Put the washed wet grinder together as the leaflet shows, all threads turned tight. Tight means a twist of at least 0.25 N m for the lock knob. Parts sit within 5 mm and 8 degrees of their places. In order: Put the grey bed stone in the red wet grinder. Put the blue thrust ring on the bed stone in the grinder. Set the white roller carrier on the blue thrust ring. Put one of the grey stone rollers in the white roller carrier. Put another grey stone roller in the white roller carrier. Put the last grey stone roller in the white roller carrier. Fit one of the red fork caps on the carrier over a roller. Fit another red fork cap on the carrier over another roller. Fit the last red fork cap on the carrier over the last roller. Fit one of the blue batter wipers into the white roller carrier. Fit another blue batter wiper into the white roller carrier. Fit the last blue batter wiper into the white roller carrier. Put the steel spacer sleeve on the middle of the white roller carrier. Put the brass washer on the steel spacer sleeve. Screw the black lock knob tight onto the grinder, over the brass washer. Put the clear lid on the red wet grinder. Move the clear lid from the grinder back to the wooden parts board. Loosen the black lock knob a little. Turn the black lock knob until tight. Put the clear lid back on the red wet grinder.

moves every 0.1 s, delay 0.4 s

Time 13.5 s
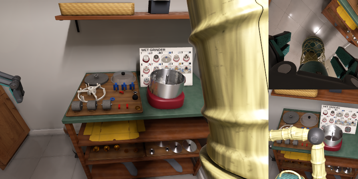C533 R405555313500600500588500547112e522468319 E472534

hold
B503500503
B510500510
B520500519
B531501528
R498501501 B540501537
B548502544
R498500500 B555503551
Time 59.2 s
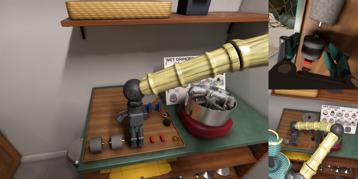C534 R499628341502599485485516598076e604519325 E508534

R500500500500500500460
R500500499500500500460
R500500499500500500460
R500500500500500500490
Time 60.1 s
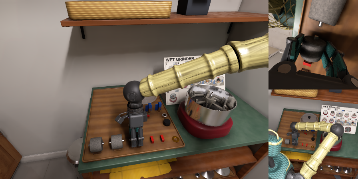C534 R499629341502599485485516598059e604520325 E508534

hold
R500489500
R501476500
R507462501500498500500e513486485
R515454504501496500500e521487480
R528453508501491500500e530489474
R538457510502486500500e537494471
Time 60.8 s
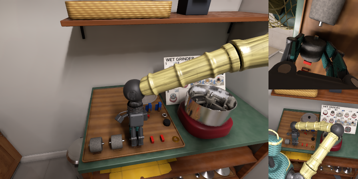C534 R500626341502599485485515598059e604519324 E508534

R545461511502483500500e541499470
R549465512502482500500e542503470
R551470513502480501500
R552472514503479501500
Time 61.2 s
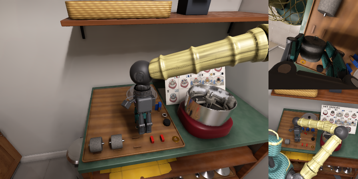C534 R509607343503599487475514596059e613513316 E508534

R553474514503479501500e540514468
R554476514503478501500e539518469
R556479515502479501500e536519469
R556481515502480502500e533519469
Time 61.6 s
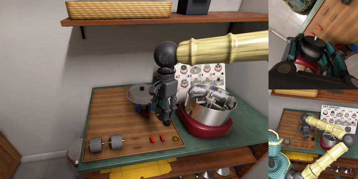C534 R528594348505599491452510587059e632514302 E508534

R556485514502480502500e531521470
R557489514502482501500e527522472
R554498513501485501500
R547506512501488501500
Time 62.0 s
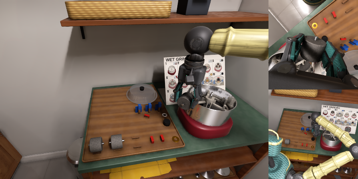C534 R554583354503600497424504565059e649522288 E508534

R533516509501492500500
R519523505
R508523503
R502517501e504510500
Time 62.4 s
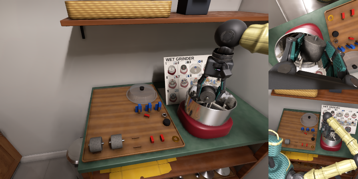C534 R576580359501600500411501546059e661531275 E508534

R500508499
hold
hold
hold
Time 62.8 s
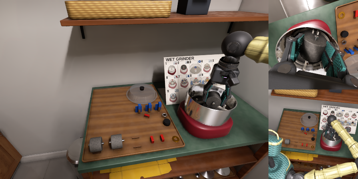C534 R586590362500600501408500539059e665537271 E508534

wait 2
R499504500
R498510500
R499512500
R499512500
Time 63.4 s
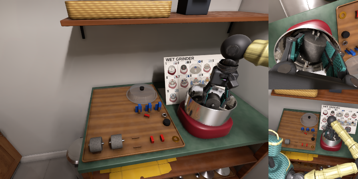C534 R586591362500600501408500539059e666539272 E508534

R499511499
R499512499
R499513500
R499513500
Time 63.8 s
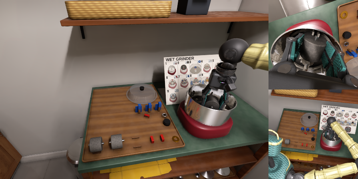C534 R586595362501600501408500539059e666540272 E508534

R499510499
R499506499
R499502500
hold
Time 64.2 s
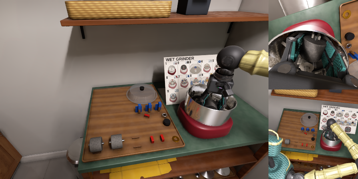C534 R586601362501600501408500539059e667542273 E508534

hold
hold
R500500500500500501510
R500500500500500501507e502504499
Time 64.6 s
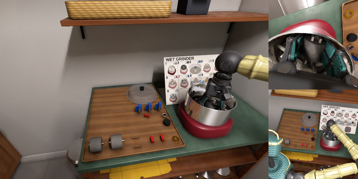C534 R586605362500600501408500539059e667543273 E508534

Re501503500
hold
hold
hold
R499487500
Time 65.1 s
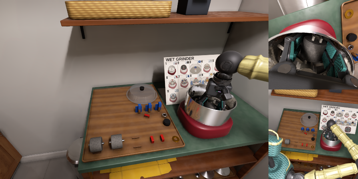C534 R586605362499600501408499539068e667543273 E508534

R499475500
R499466500e498490498
R498465499e497490499
R489471497500501500500e494488503
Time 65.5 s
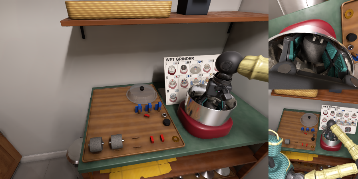C534 R586605362500600501408499539066e667544273 E508534

R478480495500503499500e491487509
R461489492499507499500
R448497489499510499500
R441504486499513498500e474478529
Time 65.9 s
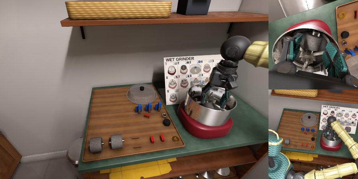C534 R585591362499600501408499540066e666539272 E508534

R439507485498516498500e469478533
R438510486498518498500e465478535
R438511486498519498500e461478536
R438513485498519499500e458479535
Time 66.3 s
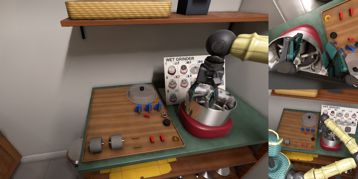C534 R567587358501600500414501550066e660532279 E508534

R438514486498519499500e455481535
R439515486497520499500e452483534
R439515486497520499500e450485532
R439516486498519500500e449488531
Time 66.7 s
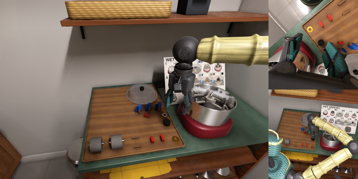C534 R540592352505600496431506572066e644522294 E508534

R439517486498518500500e448490529
R441518486497517500500e447493527
R443519487497515500500e449497524
R451519489498512501500e455500520
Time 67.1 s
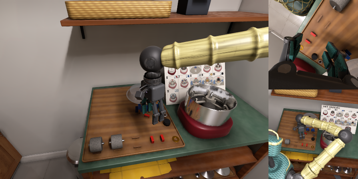C534 R513598345506599491455511589066e623513309 E508534

R460518491499509501500e464502516
R473515494500506501500
R483512497500503501500
R492507499
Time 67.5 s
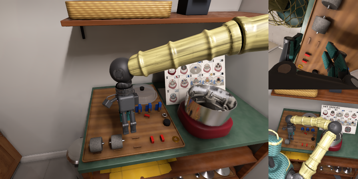C534 R488606340505599486478515596066e599509321 E508534

hold
hold
hold
R500511500500500500510
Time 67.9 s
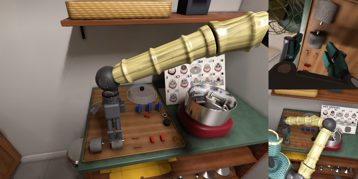C534 R477613337503599485485516598066e586510327 E508534

R500523499
R500529499500499500500e496515510
R500529500
R501523500
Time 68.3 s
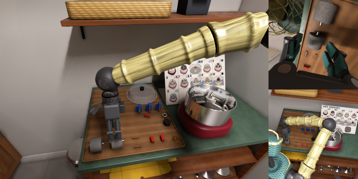C534 R477613337503599485485516598066e585510327 E508534

R500515500
hold
R500501500
hold
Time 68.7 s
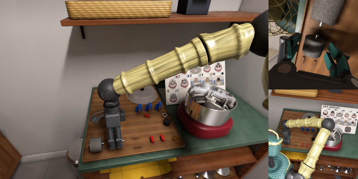C534 R477626337503599484485516598076e583515331 E508534

hold
R500500500500500500460
R500500500500500500460
R500500500500500500460
R499500499500500500460
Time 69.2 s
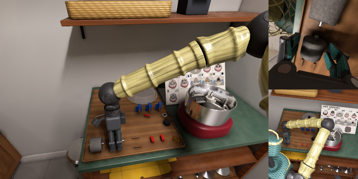C534 R477628337503599485485516598076e582517332 E508534

R499500499500500500490
R500500500500500500490
R500500500500500500490
hold
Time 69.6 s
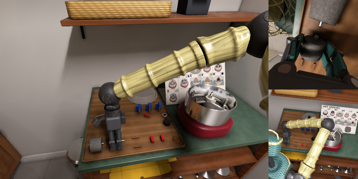C534 R477628337503599485485516598059e582517332 E508534

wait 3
R500487500
R501473501e509490492
R510460505501502500500e519485486
R521453510501505500500e529481479
R533452516501509500500e538482474
R542457520501512500500
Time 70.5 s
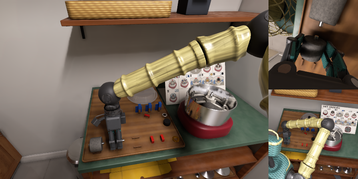C534 R477626337503599485485516598059e583516331 E508534

R548462524501515500500
R551466525502517499500e543490469
R552469526503518499500
R553472526503518499500
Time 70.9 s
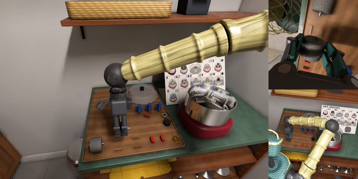C534 R486608341501599486492514599059e595509323 E508534

R555474527502519499500e534495470
R555475528502520498500e531498472
R556478528503520498500e527499473
R557480528503519498500e524499475
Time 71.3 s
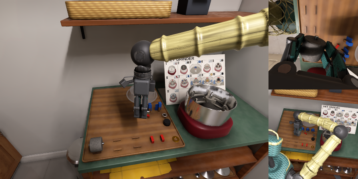C534 R508593352498599489516511598059e614504308 E508534

R557482528503519498500e521500478
R557484528502519497500e518501481
R558489529502518497500e515504485
R559494529502516497500e514505488
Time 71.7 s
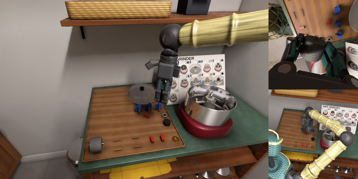C534 R532583364497600493544507589059e628503296 E508534

R557503528502514498500e513508492
R553512526502513498500e512511497
R540524520501509498500e510513501
R526530513501505498500e507513504
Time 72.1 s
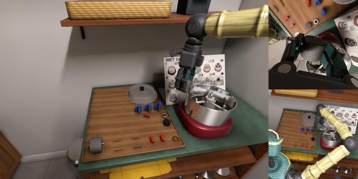C534 R557576376498600497567504574059e637504287 E508534

R512527507
R505520502
R500510500500500500500
hold
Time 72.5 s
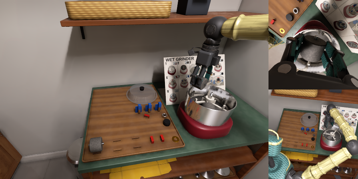C534 R579582387499600499580501560059e642510285 E508534

hold
hold
R500504500
R500510501500501500500
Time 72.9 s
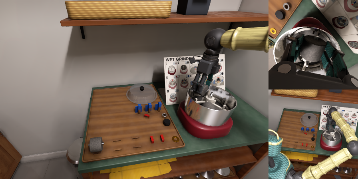C534 R583591388500600499581500559059e644513287 E508534

R500512501
R500512500
R499512499501500500500
R499511499e503507502
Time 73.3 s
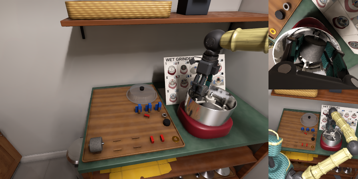C534 R583593389500600499581500559059e644513287 E508534

R499512500
R500513500
R500511499
R499506499
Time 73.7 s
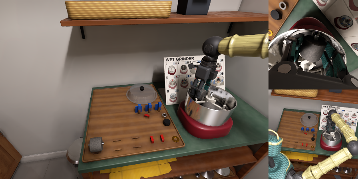C534 R583599389500600499581500558059e644515288 E508534

R499502500
hold
hold
R499500499500500500510
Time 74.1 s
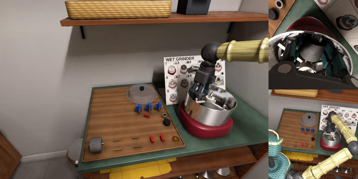C534 R583605389500600500581500558059e645517289 E508534

R499500499500500500507
hold
hold
hold
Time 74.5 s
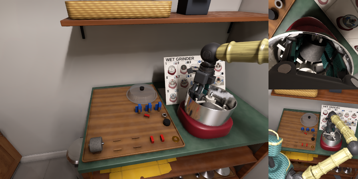C534 R583605389500600500581500558059e645517290 E508534

hold
R500487500
R500475500e500493495
R499466500e499491494
R498465499e497489494
R490472497500502500500e494488495
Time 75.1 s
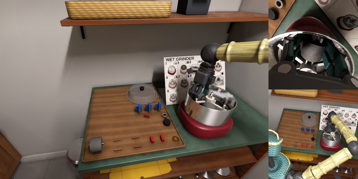C534 R583605389500600500581500558066e645517290 E508534

R480480492500504500500e491487498
R465489485500510499500e486483501
R452494480501516498500e480478503
R444500476501521498500e473475506
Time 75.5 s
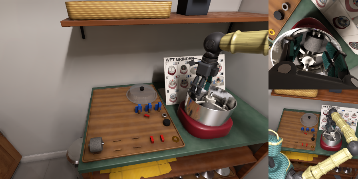C534 R583593389500600500581500558066e644513287 E508534

R442503475500524499500e468473507
R442507475500526499500e463472509
R443508475500528498500e458472510
R443509475500530498500e453471510
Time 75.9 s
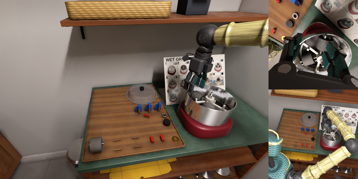C534 R569587383501600501589498545066e638506287 E508534

R442510475500531498500e449472509
R443510475500531499500e445474509
R443511475499531499500e443476507
R444511476499531499500e441479507
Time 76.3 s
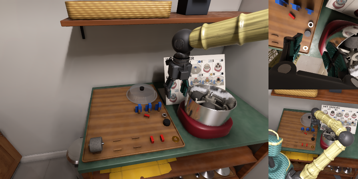C534 R547589373504600500599496513066e621493291 E508534

R444512476499531498500e440483505
R443512475499531499500e439486504
R442513475499531499500e439489502
R442513475498530500500
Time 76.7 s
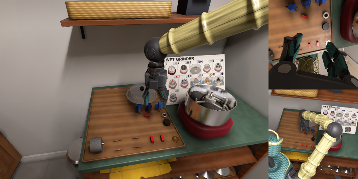C534 R518594361507600497592492461066e597481295 E508534

R442514476498528500500
R444515477498525500500e445498500
R446516477498523500500e450502501
R453516480499518501500e458504500
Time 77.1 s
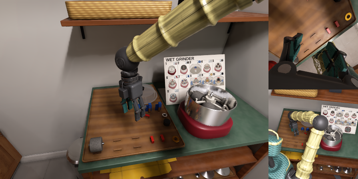C534 R494600350508599492563488424066e569474296 E508534

R461515484499514501500
R473512489499509501500
R484510494500504501500
R492506497
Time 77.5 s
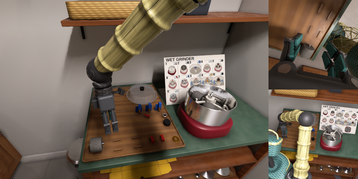C534 R469607339506599486529485405066e543473296 E508534

hold
hold
hold
R501511500500500501510
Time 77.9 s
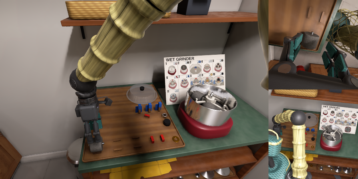C534 R457612334504599485515484402066e531474296 E508534

R501523500e495510512
R500530501500499500500e491514515
R500530501e494516518
R500523500e500514518
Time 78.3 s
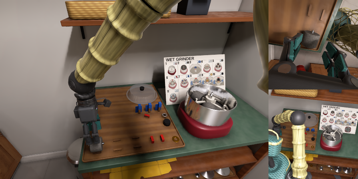C534 R456613334503599485515485402066e530475296 E508534

R501514500e503510513
R500506500
R500501499
hold
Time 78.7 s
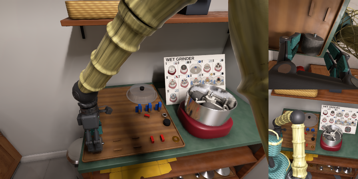C534 R456624334503599485515484402076e528480302 E508534

R500500500
hold
hold
R500500500500500500460
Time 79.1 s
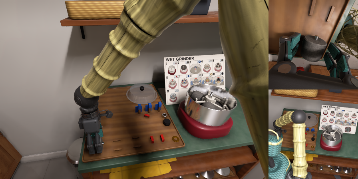C534 R456628334502599485516485402076e528483306 E508534

R500500500500500500460
R500500500500500500460
R500500499500500500460
R500499500500500500490
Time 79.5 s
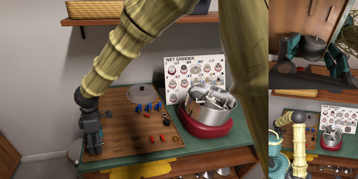C534 R456628334502599485516485402076e528483306 E508534

R500500500500500500490
R500500500500500500490
hold
hold
hold
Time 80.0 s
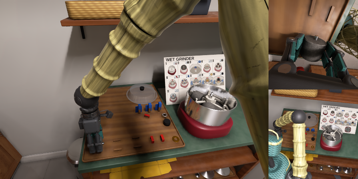C534 R456628334503599485516484402059e528483306 E508534

hold
R500488500
R502475500
R511463503e525483487
R522459506e536482487
R536460511500501500500e544482485
R548464514501501500500e549483483
R554469515e551485482
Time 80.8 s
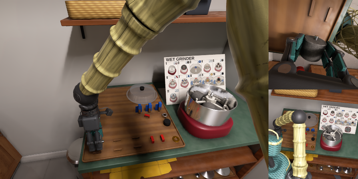C534 R457625334503599485516484402059e530480303 E508534

R557473516501501500500e549489482
R557476517502501500500e548491482
R558477517502501500500e547493482
R559479517502501499500e545496481
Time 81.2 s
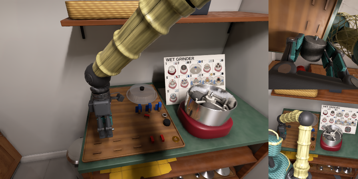C534 R469609337502599485515485402059e549473296 E508534

R559480518502501499500e544499481
R559481518502501500500e543500481
R560482518502501500500e541501480
R560483518503502499500e539503481
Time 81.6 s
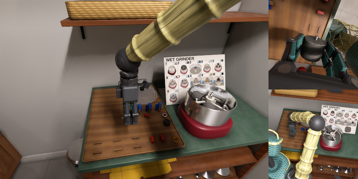C534 R497596345501599488514488402059e571469288 E508534

R560484518e538505482
R560485518502501500500e536507482
R560486518502501500500e535508482
R561486518503501499500e533509484
